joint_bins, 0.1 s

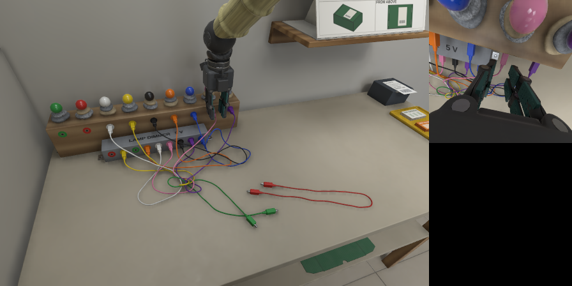R joints 135 25 -9 84 -15 -48 16, 790 -559 922, -1 0 -100, -51 -86 0, 28. Torso joints 597. Base. Camera 371 -55 1351, 48 -58 -66, -75 -66 4

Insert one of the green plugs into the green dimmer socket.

134 123 122 142 134 136 144 85 128 128 128 128
